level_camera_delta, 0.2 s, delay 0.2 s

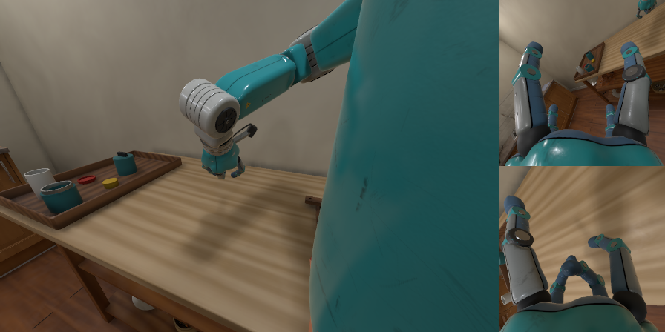R -64 192 396, -2 80 60, -10 60 -80, 59, tips 0 -89 114, 22 0 123, 0 -17 79, -22 0 123. L -391 -27 -236, -11 7 99, 99 -5 11, 126, tips 0 73 123, 73 0 123, 0 -73 123, -73 0 123. Base. Head -60 23. Camera 361, 0 40 92, 100 0 0

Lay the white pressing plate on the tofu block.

R597519527490538501499t500501500i500500500m500500501r500500500 L502500500500500500500 E501500
